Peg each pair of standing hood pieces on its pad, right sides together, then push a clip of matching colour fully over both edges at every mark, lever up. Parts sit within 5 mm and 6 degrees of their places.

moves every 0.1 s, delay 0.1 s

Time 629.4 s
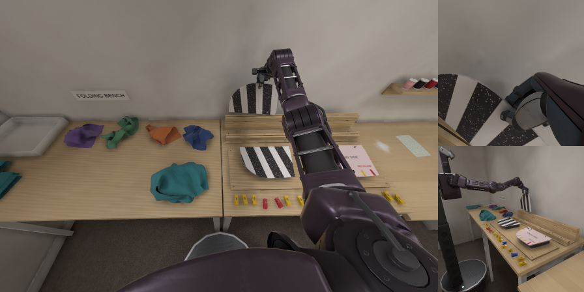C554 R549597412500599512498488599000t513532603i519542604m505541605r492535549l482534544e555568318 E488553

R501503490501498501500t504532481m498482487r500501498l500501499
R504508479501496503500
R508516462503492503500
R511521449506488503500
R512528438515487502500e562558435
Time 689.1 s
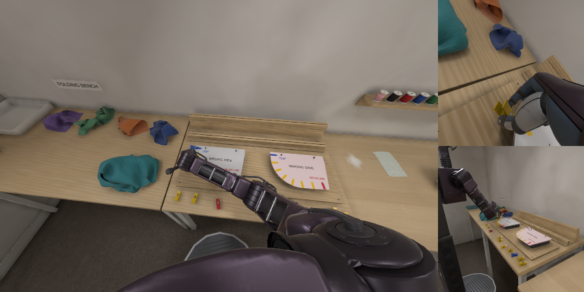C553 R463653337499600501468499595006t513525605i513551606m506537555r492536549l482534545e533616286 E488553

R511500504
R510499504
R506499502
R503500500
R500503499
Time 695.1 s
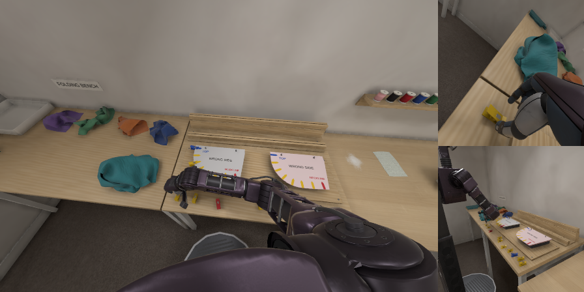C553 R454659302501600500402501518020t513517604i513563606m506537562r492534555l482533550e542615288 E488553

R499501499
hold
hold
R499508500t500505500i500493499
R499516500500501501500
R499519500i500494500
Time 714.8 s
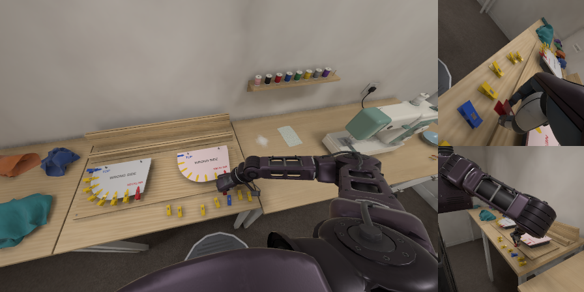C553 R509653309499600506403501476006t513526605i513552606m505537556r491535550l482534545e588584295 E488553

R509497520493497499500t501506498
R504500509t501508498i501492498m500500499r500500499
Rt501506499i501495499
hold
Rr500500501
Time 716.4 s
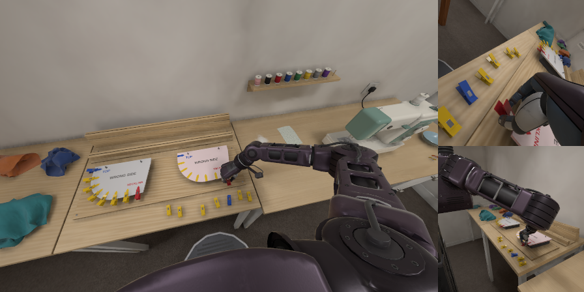C553 R510653317500600499404500472006t513526604i513552605m505537556r492535550l482534545e585583298 E488553

R498500504
R499501501
R499504500
R499505500
R498504502
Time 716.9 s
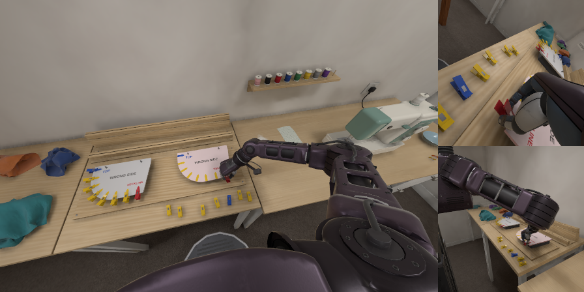C553 R510654319500600499404500472006t513526604i513552605m505537556r492535550l482534545e584584299 E488553

R498502505t500508498i501493498m500500499r500500499
Rt499509498i501491498
R498500502t499508498i501493498m500501498r500501498l500501499
Rt500505499i501494499m500501499r500501499
hold
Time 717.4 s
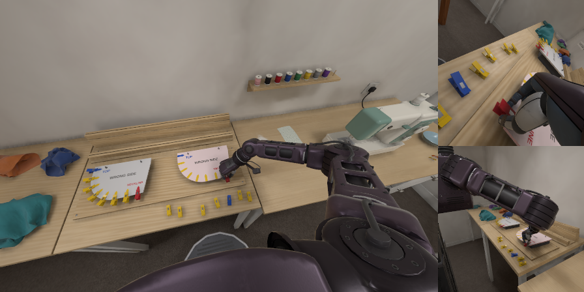C553 R510654320500600499404500472006t513526604i513552606m505537555r492535549l482535544e583584299 E488553

Rm500500501r500500501l500499501
Rt500503499i500497499l500500501
R500499499t500501500i500500499m500500499r500500499l500501500
R500498499t500498500i500502500m500500499r500500499l500501499
Rt500496500i500504500
R500494498t500490500i500511500m500500502r500500502l500499501
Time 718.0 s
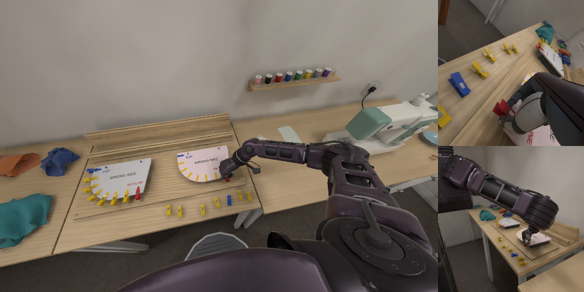C553 R510654320500600499404500472009t513524605i513554606m505537554r492536548l481535544e583584299 E488553

R501486496i500509500m500499504r500500503l500499502
R507485485503502500500t500495500m500500504r500500503l501498504
R518493469508505501500i500501500m500500505r500500503
R528506456513508502500m500500504l500500502
R532516452517510504500l500500501
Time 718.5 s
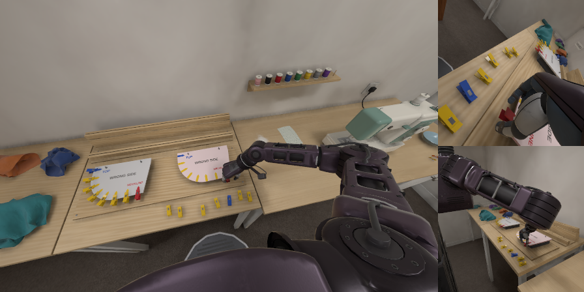C554 R516651311499600508403501478021t513516605i513563606m505537561r492535553l482533548e594580291 E488553

R528521462516509504500m500500502r500500501l500500501
R520522482511506503500
R511518499506503501500l500500501
R504510505r500499501
hold
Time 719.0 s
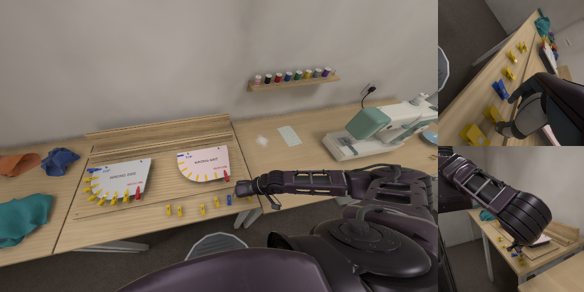C553 R525660303497597525401500487021t513516605i513563606m505537562r492535554l482533549e601580280 E488553

hold
Rr500499501l501500501
hold
hold
R499500501
hold
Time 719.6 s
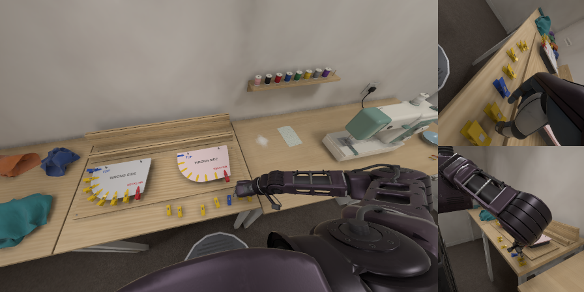C553 R525660303497597525401500487021t513516605i513563606m505537562r492534555l482533550e601580280 E488553

hold
hold
R498508500501503500500t500506500i500493500
R498516500501504500500
R498519499501504500500t500505500i500493500
R499514499t500505500i500493500
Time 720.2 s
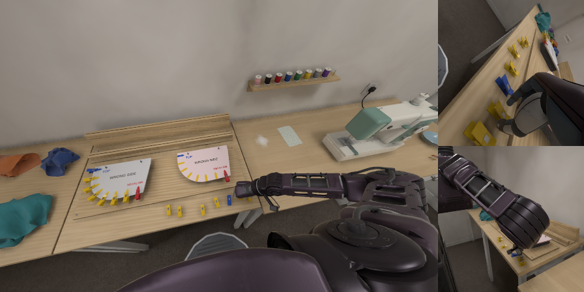C553 R525664304498597526400500491013t513521605i513556606m505537562r492534555l482533550e600584279 E488553

R499509499t500505500i500493500
Ri501492500
R499502500t500501499
Rt500506498i501493497m500500499l500500499
Rt501511497i502490496m500500497r500500498l500500498
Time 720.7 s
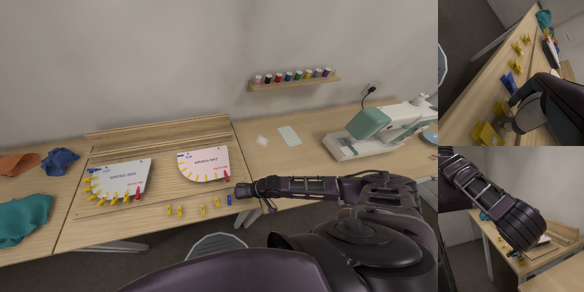C553 R524666304497596526400500491007t513524605i513550607m505537562r492534555l482533550e600586279 E488553

R500500500t501514496i502487495
R500491500m500500497r500500497l500500498
R497479501500502500500i502487495m500500497l500500498
R486462505499508500500t501509498i502490497r500500498
R473454509497515501500t501505499i501494498m500500497r500500498l500500498
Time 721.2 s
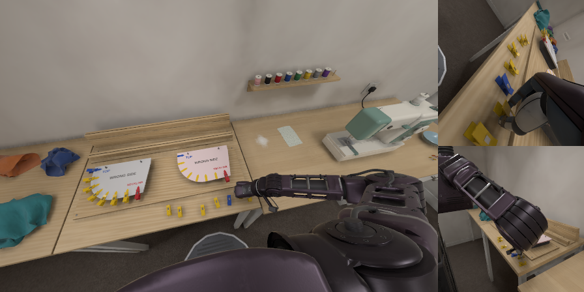C553 R523659304498597526400500495006t513525604i513550606m506537558r492534552l482533547e601584278 E488553

R456460516495522501500t501506499r500500498e482520511
R441473521495527502500r500501499l500501498e462539518
R432487525495530502500l500501499e444551521
R429495525495531503500t501508498i501493498
R429499525495531503500t501509498i501492498r499501499
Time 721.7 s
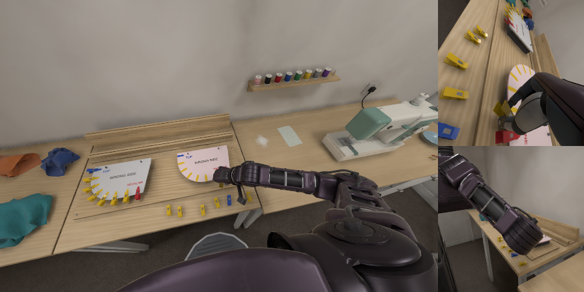C553 R497648314505598517407498537007t513524605i513550606m506537556r492534550l482534545e582601285 E488553

R429500524495530503500t501510497i501491497m500500499l500500499
R430500524495530503500t501511497i502489496m500500498r500501498
R429501525496530504500t501512497i502488496
R430501524497530504500t501513496i502487495m500500498r500501498l500501499
R430501524497530505500e414500500
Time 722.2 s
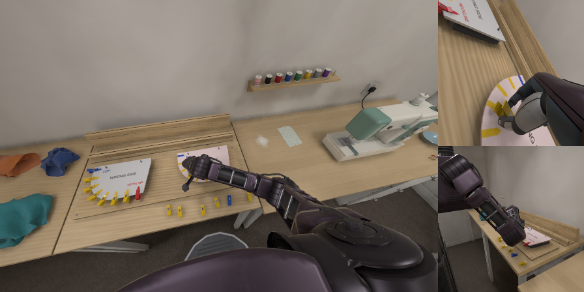C553 R464647325504600506437498578006t513525605i513550606m506537554r492536548l482535544e542615288 E488553

R433503524497529505500e419488504
R442507524498526504500e431476510
R467513519500518503500e459478512
R491516513500510502500e486487510
R504513507500504501500e501496506
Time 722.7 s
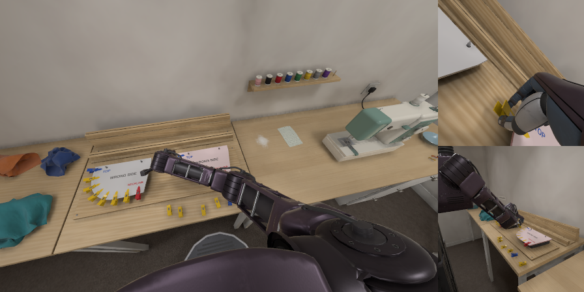C553 R443651335500600501469499595006t513525604i513550606m506537553r491536547l481535543e516607291 E488553

Rt501510497i502489496
R501501500501500500500t501507498i501493498
Rt501506498i501494498m500500501r500500501l501499501
Rm500500502
R503500501r500499502
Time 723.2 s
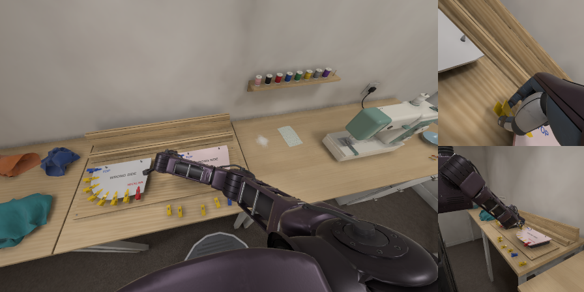C553 R443653336499600501470499596007t513525604i513550606m506537554r492536548l482535544e516607292 E488553

R510500503500499500500m500500502l500500501e512497509
R513500504e516495512
R512500503
R506500501
R502500500
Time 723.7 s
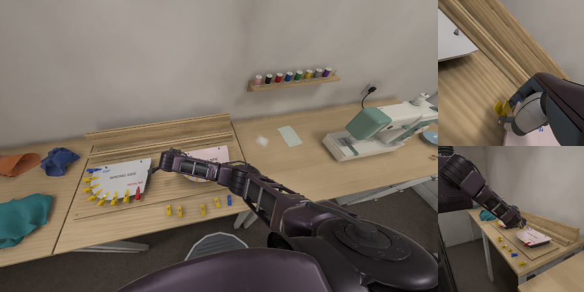C553 R448653337499600501470499595007t514525604i513550606m506537556r492535549l482535545e521606295 E488553

R501502499
R501505499
R502506500
R504504501t499507499i501492498
R505501501t499508498i502491497m500500499
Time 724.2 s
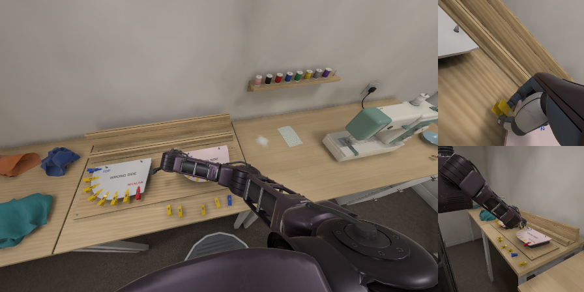C553 R448655337499600501470499595007t514525604i513550606m506537556r492535549l482535545e522606295 E488553

Rt499506499i501493498
R501500499m499500500
Rm500500501
hold
hold
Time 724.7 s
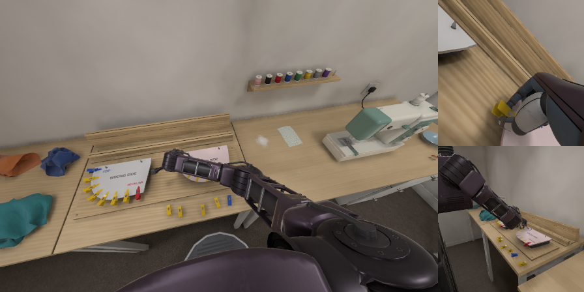C553 R449655338499600501470499595007t513524604i513550606m506537556r492535549l482535545e522607295 E488553

hold
hold
R500500499
hold
hold
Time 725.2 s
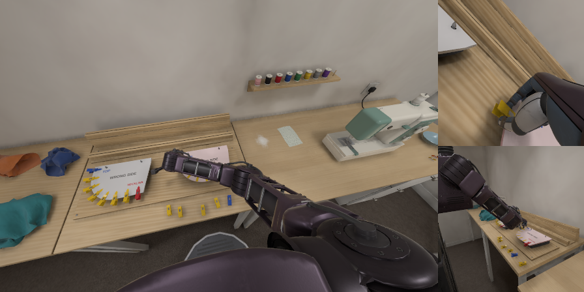C553 R449655337499600501470499595007t512524604i513550606m506537556r492535549l482535545e523607295 E488553

R500500499500505500500
R500500500500510500500
R500500499500509500500
hold
Rt502507498i501494498
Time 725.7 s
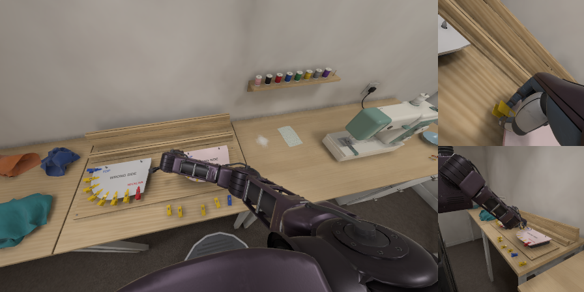C553 R450654337499600501479499598007t512524604i513550606m506537556r492535549l482535545e521607294 E488553

hold
hold
R500500500500504500500
R500500500500507500500e495496502
R500500500500506500500
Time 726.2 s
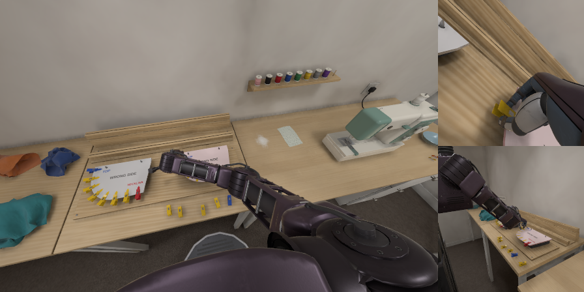C553 R449655338499600501483499599007t512525604i513550606m506537556r492535549l482535545e519607294 E488553

R500500500500503500500
hold
hold
Rt501503499i500497499
R500499499t500501500i500500501e501497505
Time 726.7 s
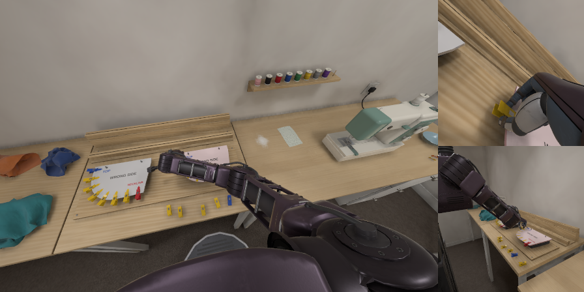C553 R449655338499600501485499599007t512524604i513550605m506537556r492535549l482535545e519606294 E488553

Rt500498500i500502500e501495507
R500497500t500496500i500504500
R498491499t501490500i500512499m500500502r500500501l500500501
R496484496500498500500t501492500i499513499r500500503l500499503
R494480485501490499500t501497500i499511499m500499504e507491511
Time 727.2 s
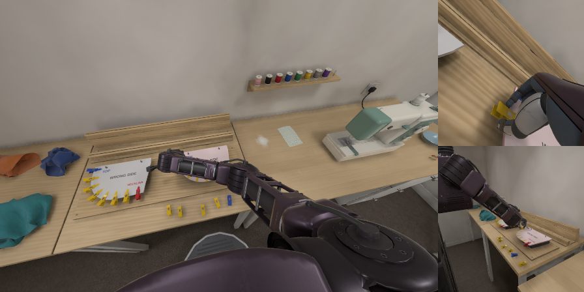C553 R449651337499600501485499599020t512516604i513561605m506537558r492535551l482534546e519604296 E488553

R495482473502481497500i499503500m500499504r500500503e515487517
R498488462502471495500i500499500l500500501e521488517
R499494458502465495500m499500502r500500502l500500501e522493512
R499498456503462495500i500498500l500500501e521496508
R498499457503461495500e518495508
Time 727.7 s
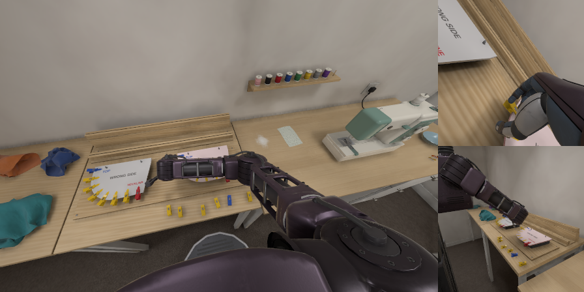C553 R448646321504600506442497582020t513517604i513563605m505536562r492535554l481534548e528600303 E488553

R498500457503461495500r500499501l501500501e514493508
R499500458504460496500e512492508
R499501458505460497500e511495505
R499503459505461498500l500499501
R499508460505461498500
